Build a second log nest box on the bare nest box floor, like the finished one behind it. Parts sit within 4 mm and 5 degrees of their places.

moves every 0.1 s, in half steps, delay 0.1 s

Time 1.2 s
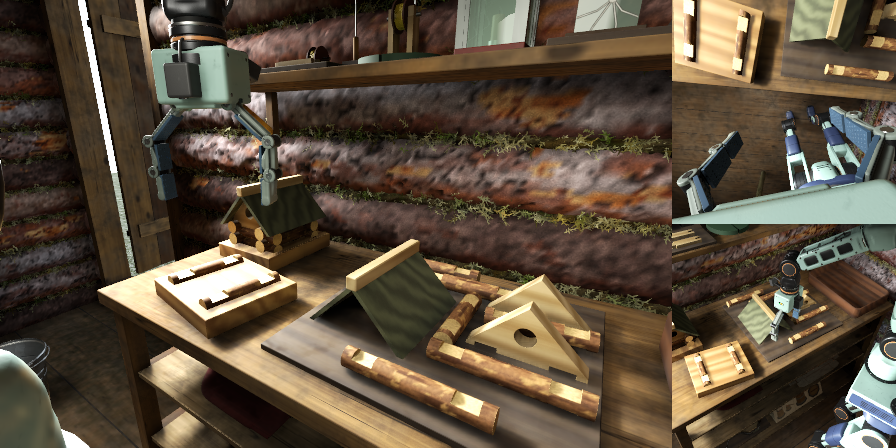C517 R462530368500600500597500475138e461417291

hold
B502501495
B506503482
B511505465
B515507450
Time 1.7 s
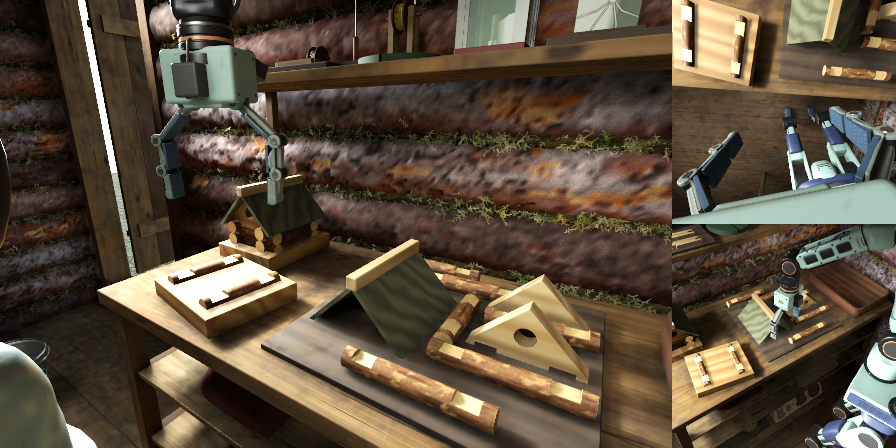C517 R467530370501600500595500470138e462417294

B519509440
B521509435
B521509436
B518509441
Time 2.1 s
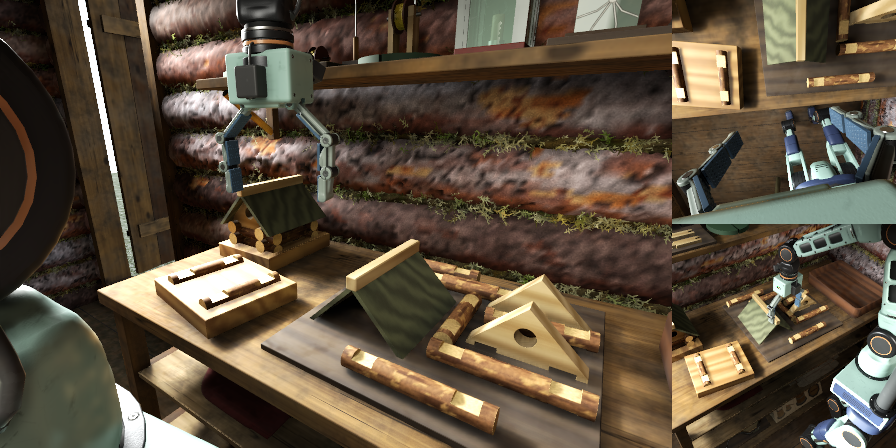C517 R486530376500600500588500452138e467417302

B515507451
B511505465
B506502482
hold
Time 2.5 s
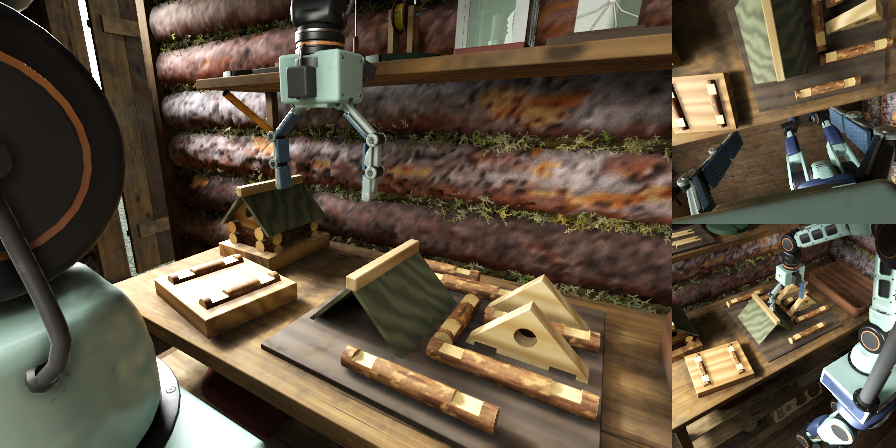C517 R498530378500600500582500442138e470417306

hold
hold
hold
hold
R501502499500498500460
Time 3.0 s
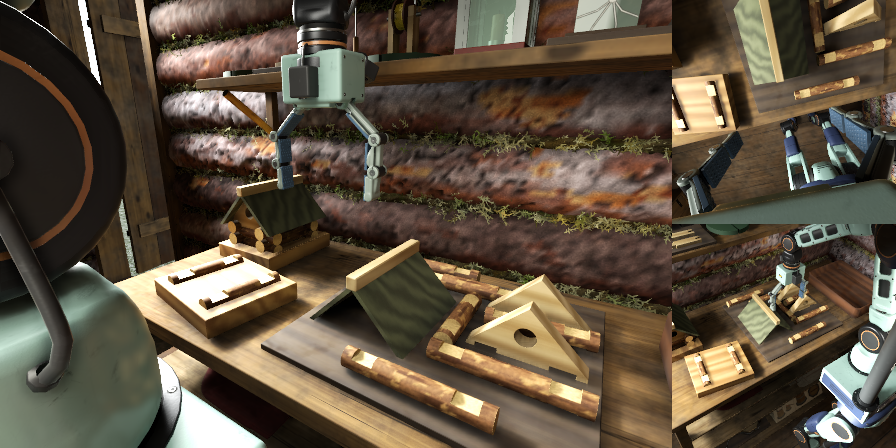C517 R497530378500600500582500443138e470417306

R508512494500486500460
R518522487500474500460
R523528484500468500460
R523530481500464500460
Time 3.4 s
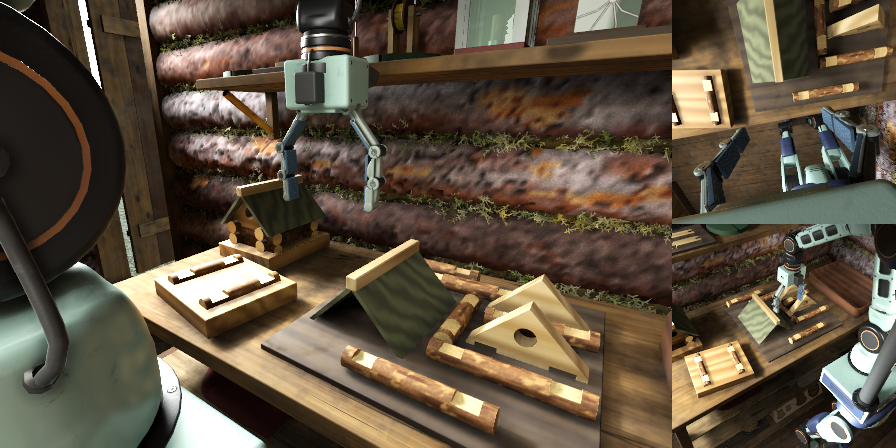C517 R500534375500600500590500457099e472418306

R525530482500462500460
R525532482500462500461
R525532482500462500500
R523530481501462499500
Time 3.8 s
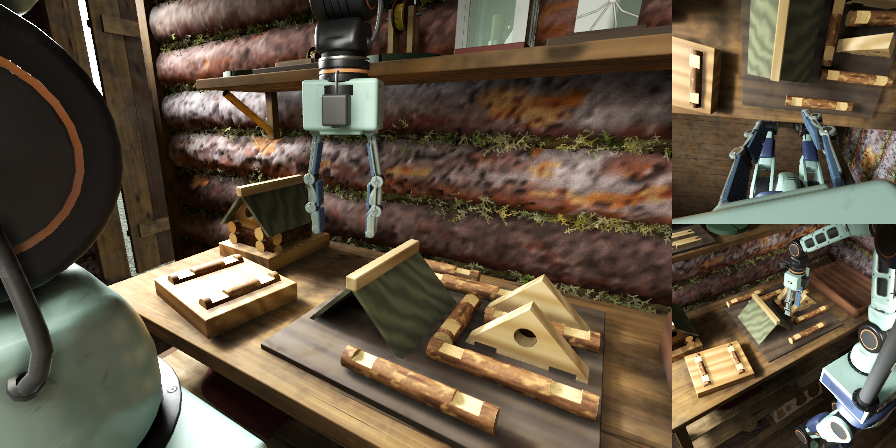C517 R505540372500600500598500481049e475418308

R523530481501462499500
R525530482500462500500
R525532482500462500500
R526532481499462499500
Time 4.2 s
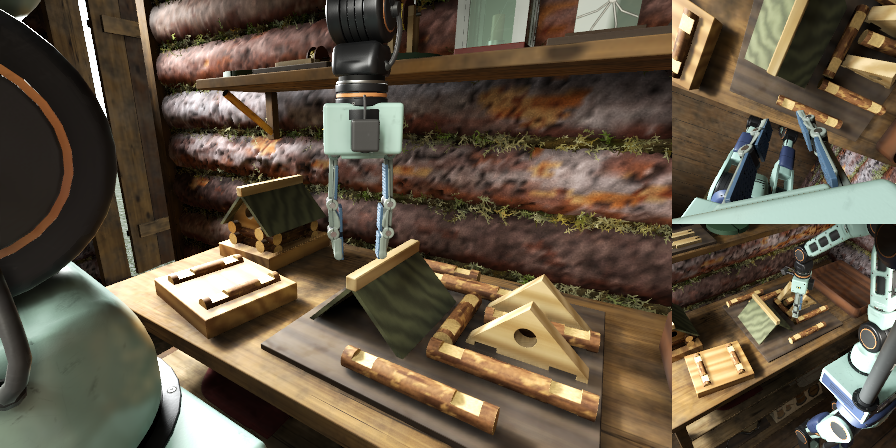C517 R510547368500600500599500511046e479420309

R523532481499464499500
R525532482500464500500
R526532481500462500500
R526532481501462499500
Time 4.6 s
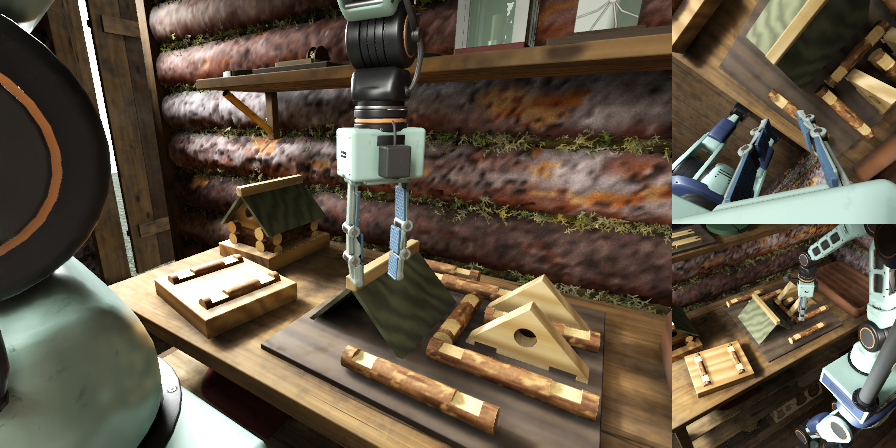C517 R516554363500600500592500538046e485422311

R525534479501462499500
R526534481500462500500
R526536481500464500500
R527540479501464499500
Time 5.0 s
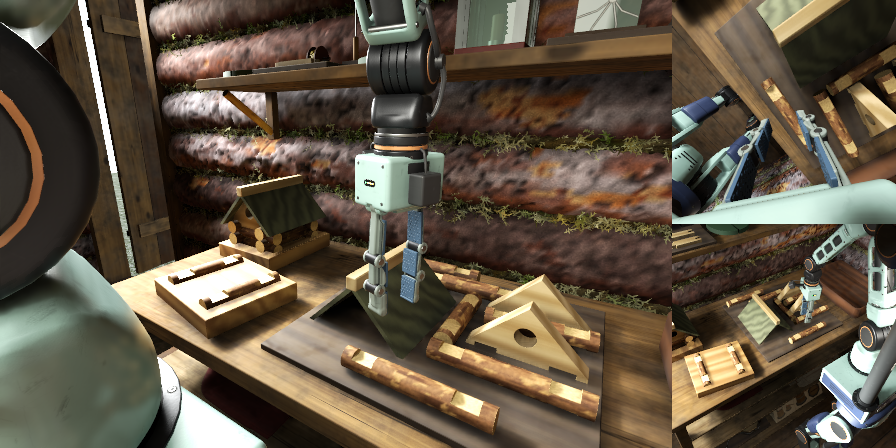C517 R522562359500600500577500563046e492424312

R527544476500466500500
R529548478500470500500
R522544485501482499500
R512536490
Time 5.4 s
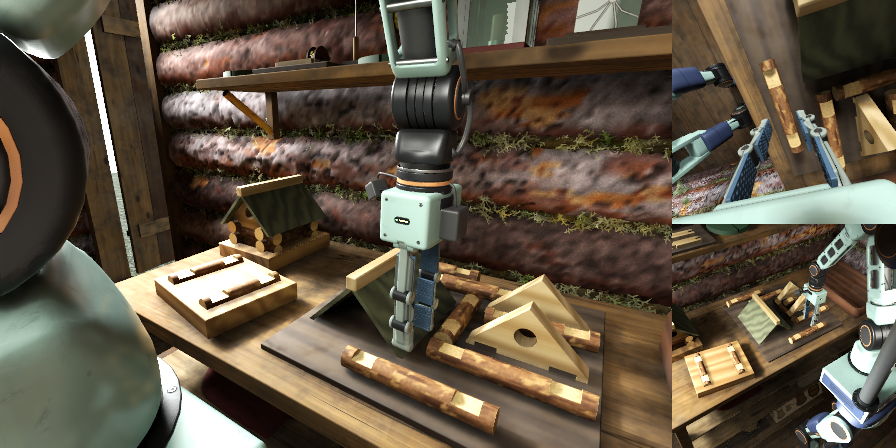C517 R528572354499600500560500580046e501429314

R505520494499498499500
R501512499
hold
R500502500
